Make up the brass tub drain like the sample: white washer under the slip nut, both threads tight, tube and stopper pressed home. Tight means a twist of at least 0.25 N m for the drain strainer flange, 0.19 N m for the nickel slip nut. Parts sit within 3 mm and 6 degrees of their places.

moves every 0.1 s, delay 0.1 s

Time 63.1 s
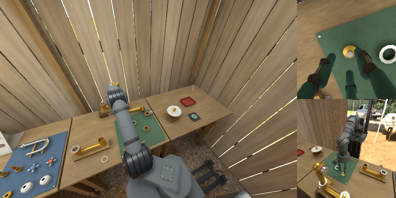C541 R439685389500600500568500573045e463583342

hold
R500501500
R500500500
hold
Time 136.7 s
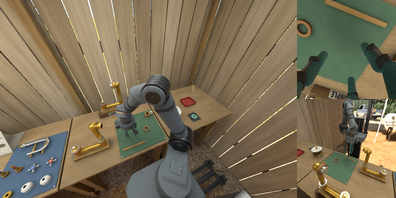C541 R468670353494598520486519403076e510555322

R532511521484532499500
R537515526488526498500
R541520530494514499500
R543523532499504499500
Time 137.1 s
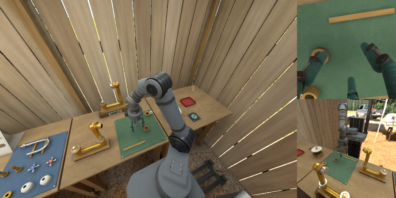C541 R482676363500600500445500417076e513559335

R538526528
R528528522501500500500e511519520
R516523514
R508516506
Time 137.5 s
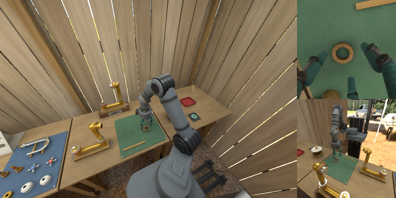C541 R497688374500600499444499417076e518566346

hold
R500502500
hold
hold
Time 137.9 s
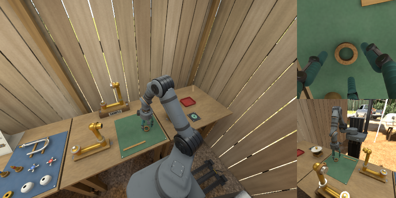C541 R498691375500600500444500417076e518569349

R500511500
R500521501
R500524501
R500521501
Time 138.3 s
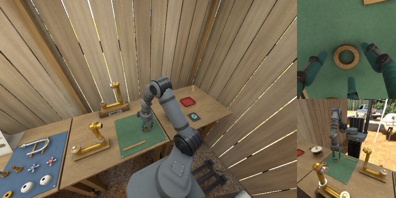C541 R498696376500600500444500417076e517572351

R500514500
R500507499
R500502500
hold
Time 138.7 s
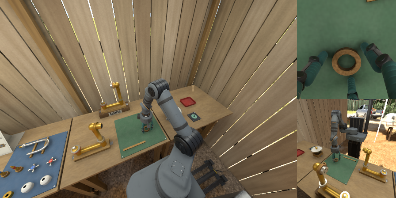C541 R498702376500600500444500417076e514576354

R500500500500500500470
hold
hold
hold
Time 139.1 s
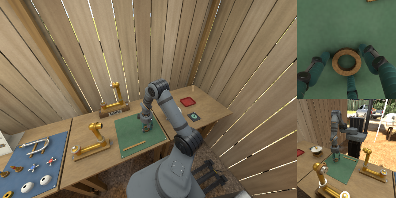C541 R498702376500600500444500417064e514576354

hold
hold
hold
hold
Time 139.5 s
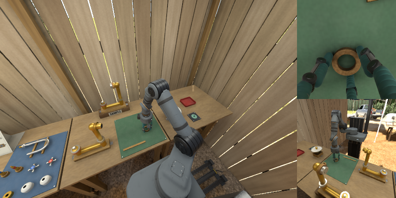C541 R498702376500600500444500417055e514576354

hold
hold
R500490500500502501500
R498479499499504504500
R494465496498511509500
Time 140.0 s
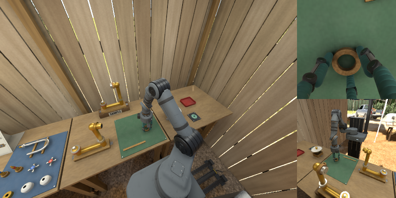C541 R498699375499600500442499418055e515575353

R489455493496518515500
R484453490492522519500
R481456488489524522500
R478459489487526523500
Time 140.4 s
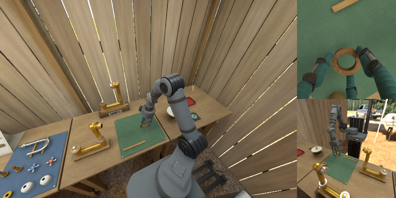C541 R492680372476597496424479439055e528564345

R476462487485526524500
R475465486482525524500
R474467485479524524500
R473470484477522523500
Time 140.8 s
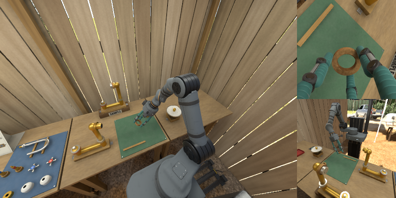C541 R482664366443581490421442481055e540560338

R472473484475520523500
R470476482473518523500
R469477481472517522500e498517507
R467480480471514521500
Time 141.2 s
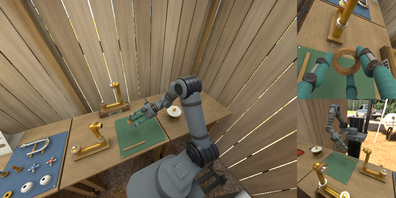C541 R470653357417553485445422530055e544563339

R465483478471511521500
R462487478471508520500
R461491478472505518500
R462494479476503515500
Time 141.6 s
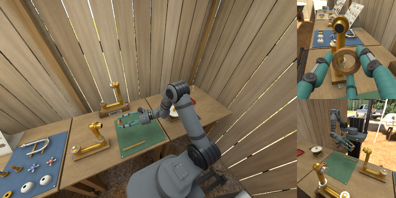C541 R454645348403520484475432569055e536573344

R465497482481502512500
R474499488488501508500
R483500494493500504500
R492500497
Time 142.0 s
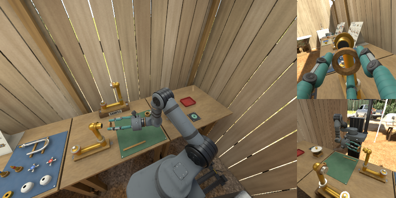C541 R441644341401501484486449585055e521585346

hold
hold
hold
hold
R498499500
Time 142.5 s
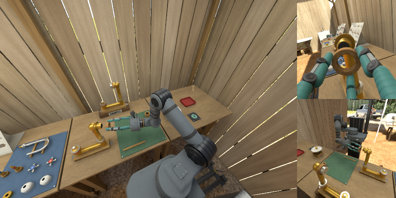C541 R439644341401501484486450585055e518586346

R496497499500501501500
R496496499
R496496499500502500500
R496497498
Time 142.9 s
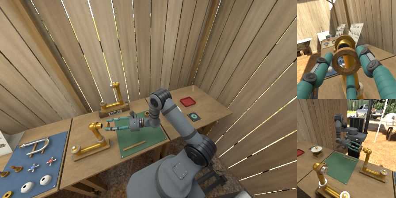C541 R438643341401500485487450586055e517585345

R495497498500501500500
R495497498500501500500
R496497499
R496497499500501500500
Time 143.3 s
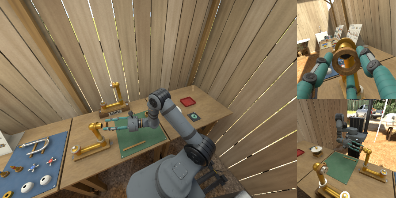C541 R436642340401500487488450586055e516584343

R496496499500502500500
R495496499
R495497498
R495499499
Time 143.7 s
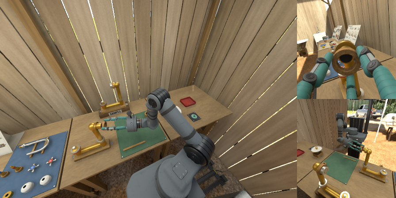C541 R434640339401500489490450586055e514582342

R495499499500501500500
R495499499
R495499499
R495500500
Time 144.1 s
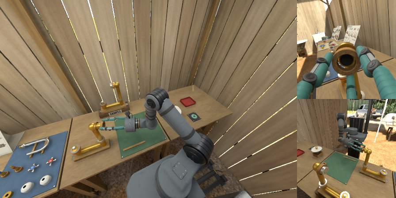C541 R432640339401500489491450586055e513581340

R494500500500500499500
R494500500
R495499499500500499500
R495499499
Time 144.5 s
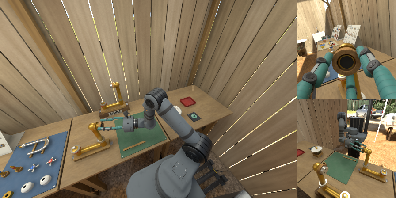C541 R430639339401501489490450586055e511581340

R495500500
R494500500500500499500
R494500499
R494499499
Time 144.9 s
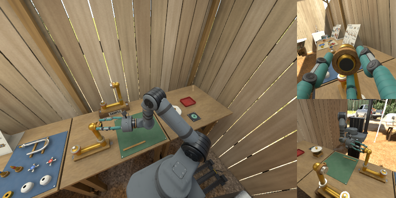C541 R427639339401502489489450586055e509580340

R495499499
R495499500500500499500
R495500500
R494500499e500500495
